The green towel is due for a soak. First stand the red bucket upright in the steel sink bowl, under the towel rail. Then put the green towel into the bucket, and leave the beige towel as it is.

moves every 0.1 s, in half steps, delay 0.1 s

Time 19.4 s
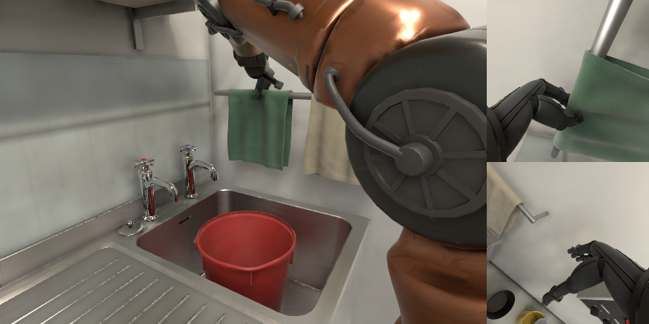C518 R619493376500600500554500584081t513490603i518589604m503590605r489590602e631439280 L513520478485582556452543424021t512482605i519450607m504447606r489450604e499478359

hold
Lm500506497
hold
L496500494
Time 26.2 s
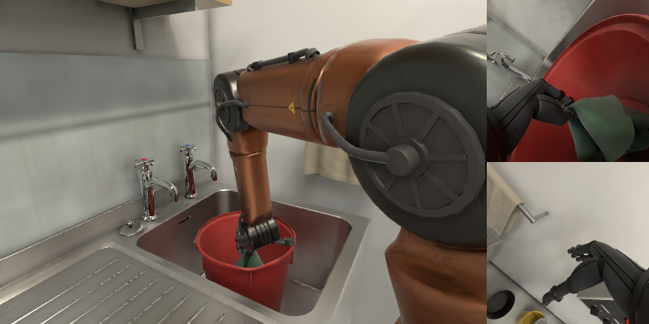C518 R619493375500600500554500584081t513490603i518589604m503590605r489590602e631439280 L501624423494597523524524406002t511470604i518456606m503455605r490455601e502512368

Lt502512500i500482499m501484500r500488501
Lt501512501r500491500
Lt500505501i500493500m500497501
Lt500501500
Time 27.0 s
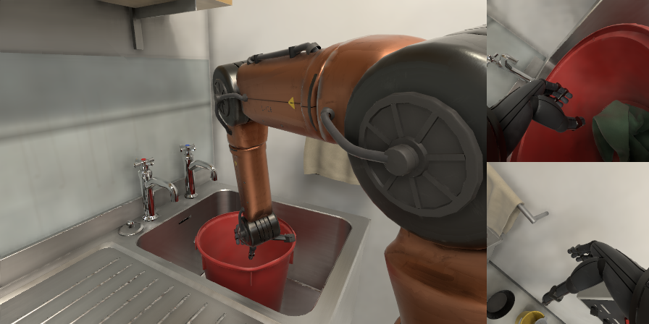C518 R619493375500600500554500584081t513490603i518589604m503590605r489590602e631439280 L501618422494597523524524406054t513494605i518427605m503427606r489427602e502506368

L502434494
L502434494
L501434492t500508500i500492500m500491500r500491500e493438485
L502434488t500513499i500490500m500487500r500487500
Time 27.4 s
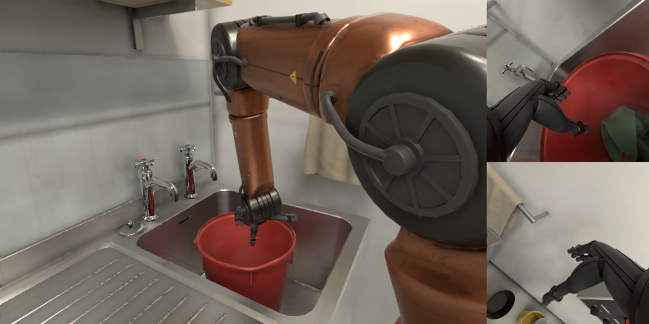C518 R619493375500600500554500584081t513490603i518589604m503590605r489590602e631439280 L502604421494597523524524406065t513500605i518422605m503422606r489422602e502492365

L504432484
L506424479i500494498r500493500
L507420471
L510416463r500499500
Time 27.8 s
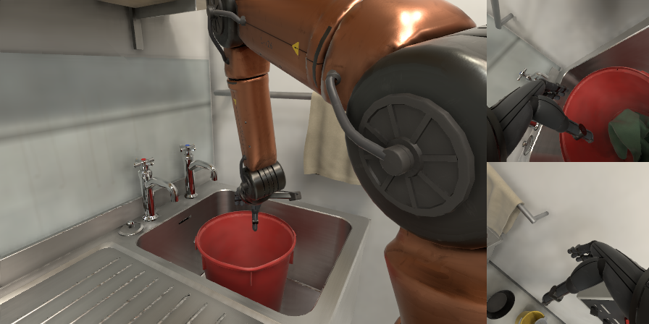C518 R619493375500600500554500584081t513490603i518589604m503590605r489590602e631439280 L503588416494597523525524406081t513510603i518413605m503411606r489410602e502476360

L509418459
L508428462i500497499m500499500
L507446471
L504472484
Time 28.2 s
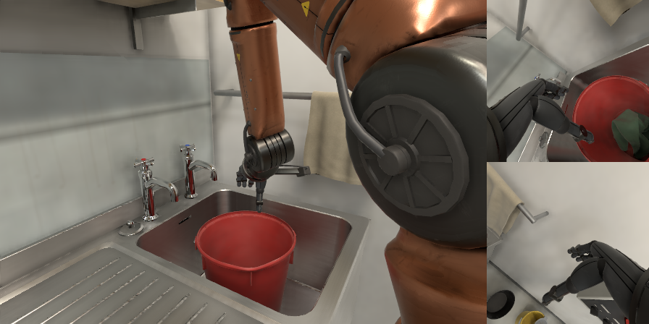C518 R619493375500600500554500584081t513490603i518589604m503590605r489590602e631439280 L505572408494597523525524406081t513511603i518413605m503410606r489410602e504461351

L501492496
hold
hold
hold
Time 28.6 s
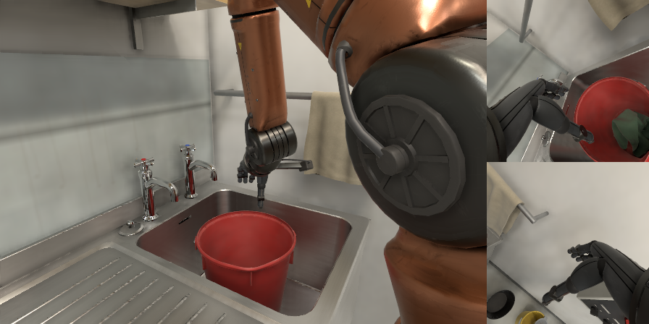C518 R619493375500600500554500584081t513490603i518589604m503590605r489590602e631439280 L505571408494597523525524406081t513511603i518412605m503410606r489410602e504460350

hold
hold
hold
hold
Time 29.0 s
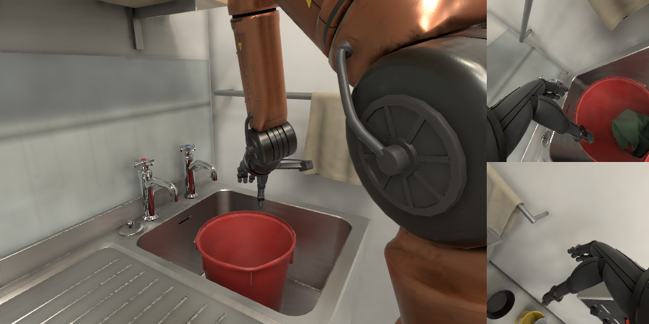C518 R619493375500600500554500584081t513490603i518589604m503590605r489590602e631439280 L505571408494597523525524406081t513511603i518412605m503410606r489410602e504460350

hold
hold
hold
hold
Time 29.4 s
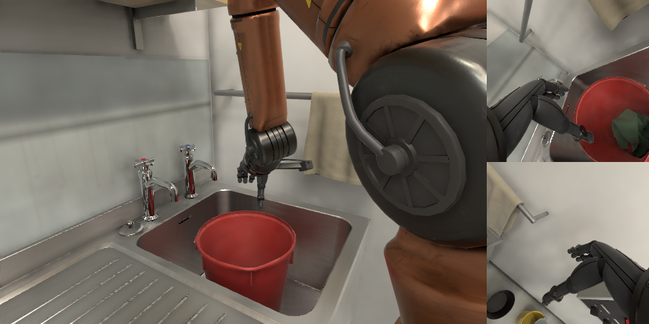C518 R619493375500600500554500584081t513490603i518589604m503590605r489590602e631439280 L505571408494597523525524406081t513511603i518412605m503410606r489410602e504460350

done
